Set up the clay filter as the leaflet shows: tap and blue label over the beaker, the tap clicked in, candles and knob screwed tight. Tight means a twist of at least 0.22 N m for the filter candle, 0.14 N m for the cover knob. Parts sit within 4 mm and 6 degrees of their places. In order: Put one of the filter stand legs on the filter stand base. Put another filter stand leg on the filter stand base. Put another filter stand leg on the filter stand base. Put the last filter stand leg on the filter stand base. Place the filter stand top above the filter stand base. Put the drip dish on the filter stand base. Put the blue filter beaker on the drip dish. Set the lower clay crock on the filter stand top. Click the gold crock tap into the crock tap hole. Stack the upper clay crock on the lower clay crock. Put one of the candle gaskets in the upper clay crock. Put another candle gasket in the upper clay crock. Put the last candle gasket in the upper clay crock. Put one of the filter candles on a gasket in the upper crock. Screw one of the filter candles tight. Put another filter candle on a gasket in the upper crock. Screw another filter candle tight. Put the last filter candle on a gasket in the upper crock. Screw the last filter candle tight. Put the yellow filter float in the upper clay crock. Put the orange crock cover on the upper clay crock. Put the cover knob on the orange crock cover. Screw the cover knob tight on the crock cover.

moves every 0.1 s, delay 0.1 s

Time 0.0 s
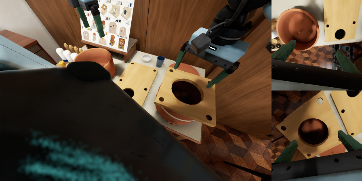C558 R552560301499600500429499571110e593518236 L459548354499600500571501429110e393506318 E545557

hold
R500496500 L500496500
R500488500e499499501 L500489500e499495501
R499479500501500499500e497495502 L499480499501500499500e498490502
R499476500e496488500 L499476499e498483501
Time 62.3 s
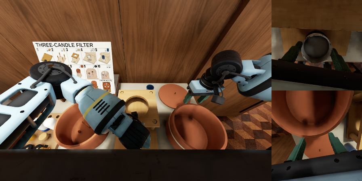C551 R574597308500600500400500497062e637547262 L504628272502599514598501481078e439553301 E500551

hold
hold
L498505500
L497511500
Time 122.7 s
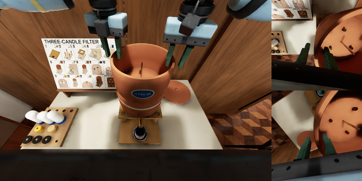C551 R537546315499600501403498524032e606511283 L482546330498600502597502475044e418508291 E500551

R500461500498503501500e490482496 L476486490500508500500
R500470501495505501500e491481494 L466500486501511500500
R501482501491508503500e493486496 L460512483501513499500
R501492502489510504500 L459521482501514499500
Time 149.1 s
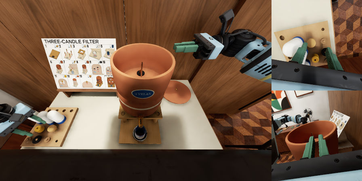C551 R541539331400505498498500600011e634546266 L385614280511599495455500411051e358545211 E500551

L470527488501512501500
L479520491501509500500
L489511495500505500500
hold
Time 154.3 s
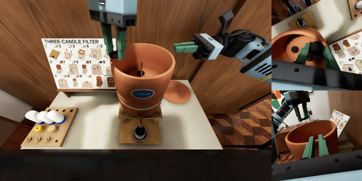C551 R541539332400505498498500600011e634545266 L490538314492599489423501564039e424503290 E500551

L517538507501507500500
L509545504500504500500e502520509
L505541502500502499500e499517507
L502530501
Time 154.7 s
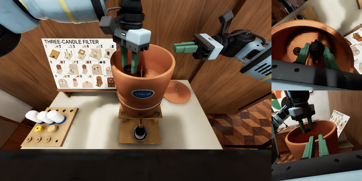C551 R541539332400505498498500600011e634545266 L498555317491599490430501571039e431511295 E500551

L500517500
hold
hold
hold
L500504500
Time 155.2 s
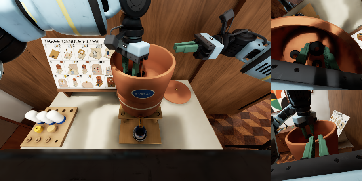C551 R541539331400505498498500600011e634545266 L498561317492599491430501571039e430514296 E500551

L500510500
L500514500
L500516500
L500516500
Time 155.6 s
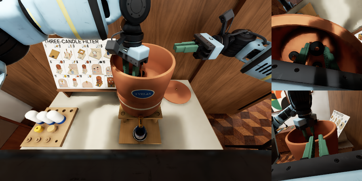C551 R541539331400505498498500600011e634545266 L498565316492599491430501571039e430518297 E500551

L500515500
L500513501e500503501
L500512500
L500510499500501500500
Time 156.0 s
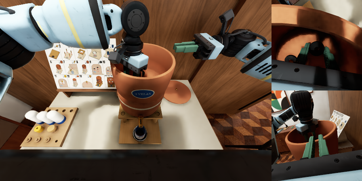C551 R541539331400505498498500600011e634545266 L498571317492599491430501571039e429520298 E500551

L500508500
hold
L500501500
hold
hold
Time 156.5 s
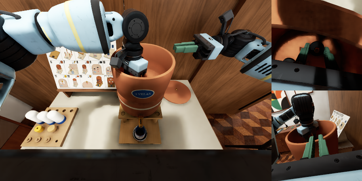C551 R541539332400505498498500600011e634545266 L498575317492599491430501572039e429521298 E500551

R494500499 L500501500500500500510
R488501498 L500501500500500500507
R488504498
R490505499 L500499501
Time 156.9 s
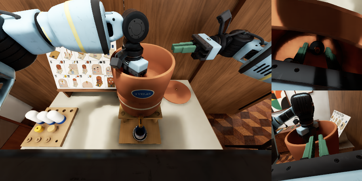C551 R538539331400505498498500600011e634545267 L498575317492599491430500572046e429521298 E500551

R494503499 L500491500
L500480500
L500468500
L500459499e505479494
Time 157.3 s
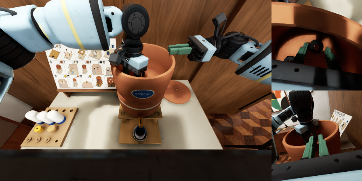C551 R535541331400505498498500600011e633546268 L498570317492599491430501571046e430519298 E500551

L500454500e506475492
L500452500500500500516e508476492
L496453500500498500500e506478492
L491459499500496500500e499481491
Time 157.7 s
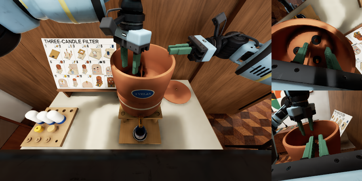C551 R535541331400505498498500600011e633546268 L498551317492599491430501571052e432510294 E500551

L480472497500492500500e485487491
L469484496500487500500e471493491
L461494496501484499500e461498490
L457499496501483499500e457500487
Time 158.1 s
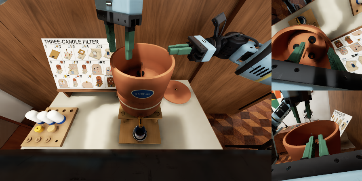C551 R535541331400505498498500600011e633546268 L490538316493599490422501562062e425504291 E500551

L456502495500482500500
L456504494501482500500
L456510495501482500500
L456517495500482500500e459511481
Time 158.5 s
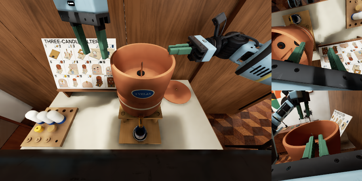C551 R535541331400505498498500600011e633546268 L470538313497600491408501539062e406505284 E500551

L456523495500482500500e459514478
L457526495501483500500e461517477
L457529496501483500500e464519476
L457528496501482500500
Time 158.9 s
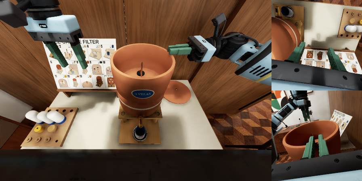C551 R535541331400505498498500600011e633546268 L448549311500600492400501509062e384514272 E500551

L456528495501482501500
L456528495501482501500
L456528495501482500500
L456528496501483500500
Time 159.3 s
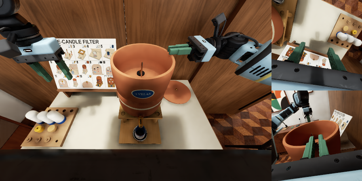C551 R535541331400505498498500600011e633546268 L431560309502600494401501484062e373522263 E500551

L456528496501483501500e480518468
L457528495501482501500e483516468
L457528495501482501500e485517469
L456528496501482501500
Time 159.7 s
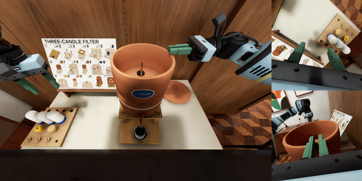C551 R535541331400505498498500600011e633546268 L409575307503600496411501455062e362532245 E500551

L456528496501482501500
L456529495501482501500
L456528495501483501500
L455528495501483501500
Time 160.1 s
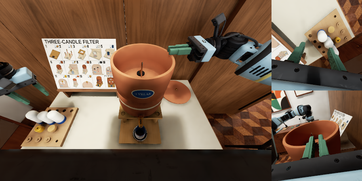C551 R535541331400505498498500600011e633546268 L392586305503600498425501434062e359538236 E500551

L456528496501482502500
L456528496500482502500
L458529496500483501500
L463529496501485501500
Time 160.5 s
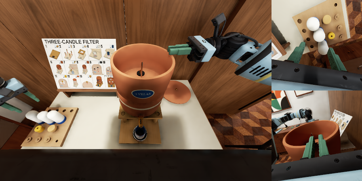C551 R535541331400505498498500600011e633546268 L372599303501600499445500416062e358542228 E500551

L473526496501489501500
L484521498501494501500
L493512499
L498504500500499500500
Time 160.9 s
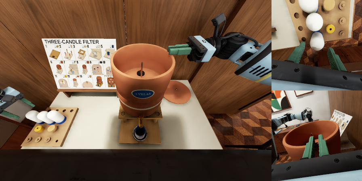C551 R535541331400505498498500600011e633546268 L360610301500600500460500408062e358544225 E500551

L500500500
hold
hold
hold
R500501500 L501508501
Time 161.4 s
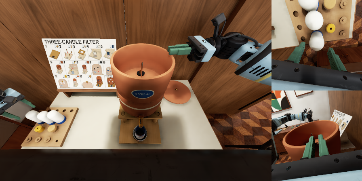C551 R535541331400505498498500600011e633546268 L359611301500600500461500408062e357544225 E500551

R500502500 L501516501
R500503501 L500522500
R500504501 L500523500
L500519500
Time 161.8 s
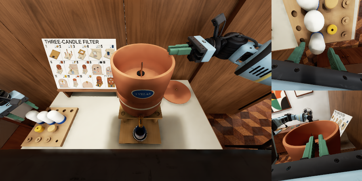C551 R535541331400505498498500600011e633546268 L360617302500600500461500408062e358544227 E500551

L500513501
L500507501
hold
R500504500
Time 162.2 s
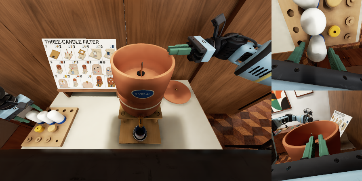C551 R535541331400504498498500600011e633546268 L360624302500600500461500408062e358545228 E500551

L500500500500500500474
hold
hold
hold
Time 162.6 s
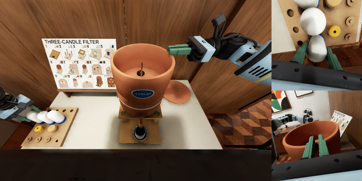C551 R535541331400504498498500600011e633546268 L359624302500600500461500408048e358545228 E500551

L500498500
L500491501
L501481501
L501467501
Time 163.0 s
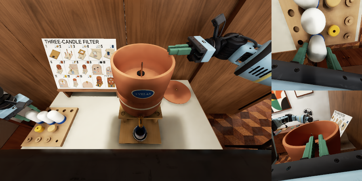C551 R535541331400504498498500600011e633546268 L360621302500600500461500408047e358545228 E500551

L501456500
L503451501500498500500
L508452503500496500500
L516458505499491500500
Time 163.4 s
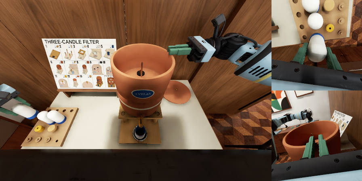C551 R535541331400504498498500600011e633546268 L361602302500600501463501407047e358543225 E500551

L525466507499487500500
L531473508500484500500
L533477509500482500500
Re501500500 L534478509500481499500e503490517
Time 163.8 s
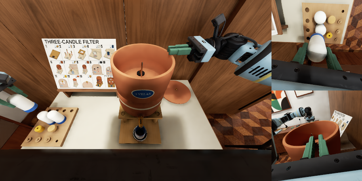C551 R535541331400504498498500600011e633546268 L372588305500600500483500401047e358541228 E500551

L535478509500481499500
L537475510500480500500
L536477509499481500500
L534479509499481499500
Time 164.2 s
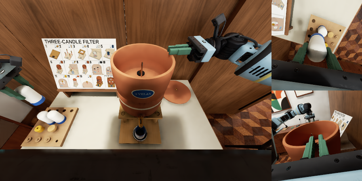C551 R535541331400504498498500600011e633546268 L387577308499600500512501401047e359537237 E500551

L534478509500481499500
L534478509500481500500
L535478509500482500500
L534478509500482499500e512483522
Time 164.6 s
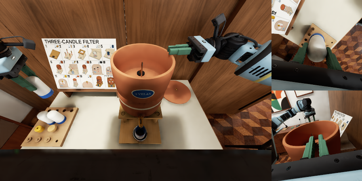C551 R535541331400504498498500600011e633546268 L402568312499600500540501408047e363531247 E500551

L534478509500481499500e514480522
L534478509500481500500
L534478509500481500500
L534479509500481500500
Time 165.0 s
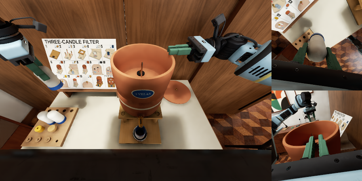C551 R535541331400504498498500600011e633546268 L418558316499600500564501424047e369523257 E500551

L534478510500482500500
L534478510500482499500
L534478509500481499500e524480519
L534478509500481500500e526476516
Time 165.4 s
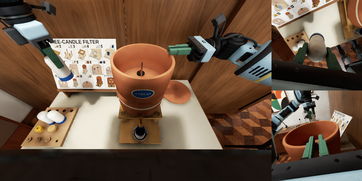C551 R535541331400504498498500600011e633546268 L433549320500600500584500445047e379515267 E500551

L534478509500481500500
L534478509500481500500
L534479509500482500500
L534479509500482500500
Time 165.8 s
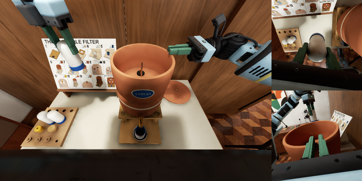C551 R535541331400504498498500600011e633546268 L450537324499600500597501475047e394504276 E500551

L534478509500481500500
L534478509501481500500e534481509
L534479509501482500500e536481507
L534482509500482500500e537485507
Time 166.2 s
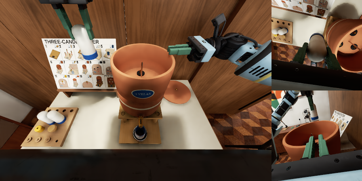C551 R535541331400504498498500600011e633546268 L463529328499600500600501500047e406498280 E500551

L534486509500482500500e537489507
L534491510500482500500e536492506
L534496510500481500500e535495506
L534498509500481500500e535497505
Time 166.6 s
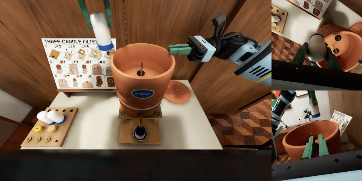C551 R535541331400504498498500600011e633546268 L478523331499600500596501528047e422493283 E500551

L534500509500482500500e536499504
L534501509500482500500
L534502509501482500500
L533508509501482500500
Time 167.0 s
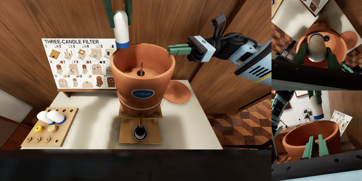C551 R535541331400504498498500600011e633546268 L495524336499600499582501558047e443493285 E500551

L532515509500482500500
L526518508500486500500
L519518506500490500500
L510511503500494499500
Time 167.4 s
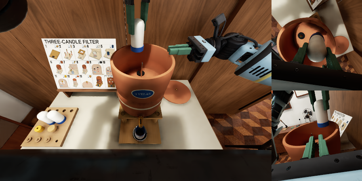C551 R535541331400504498498500600011e633546268 L506530339498600499568502573047e454497287 E500551

hold
hold
hold
L501507500
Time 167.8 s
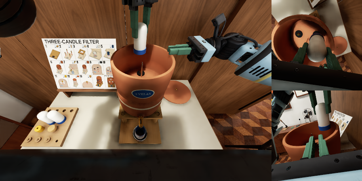C551 R535541331400504498498500600011e633546268 L508532339499600499566501575047e456498288 E500551

L502515499e494500501
L502523498
L503527497
L504530497
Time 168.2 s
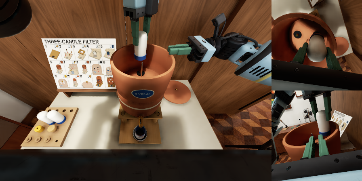C551 R535541331400504498498500600011e633546268 L509540338499600499566501575047e453499288 E500551

L503528497
L503524498500500501500
L502517499
L501509499
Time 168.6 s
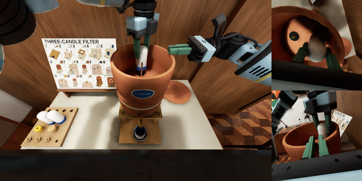C551 R535541331400504498498500600011e633546268 L510552337498600499566502575047e450503291 E500551

L500502500
hold
hold
L500503501
L500505501499500499500e499500500
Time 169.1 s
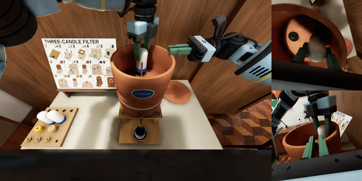C551 R535541331400504498498500600011e633546268 L510553337498600499566502575047e449503291 E500551

L500507500
L500507500
L500507500
L500505500
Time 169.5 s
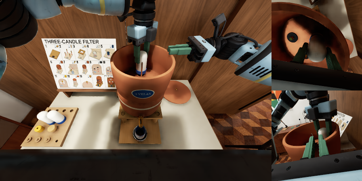C551 R535541331400504498498500600011e633546268 L510556337499600499566502575047e449504292 E500551

hold
hold
L500501500500508500507
L500501500500518500500
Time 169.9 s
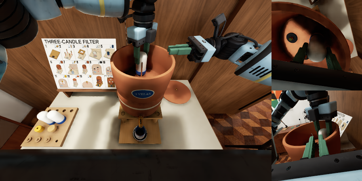C551 R535541331400504498498500600011e633546268 L510557337499600499569502572047e448505292 E500551

L500501500500532500500
L500501500499544499500e498506503
L501501500499550499500
L501501500500551499500
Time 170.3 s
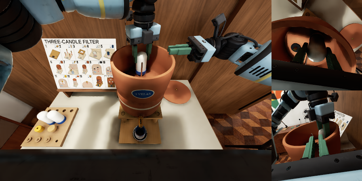C551 R535541331400504498498500600011e633546268 L510557337499600499598501519048e448507294 E500551

L501500500500550499500e498505502
L501500499499550499500
L501500499499551499500
L501500499500551499500e498506503
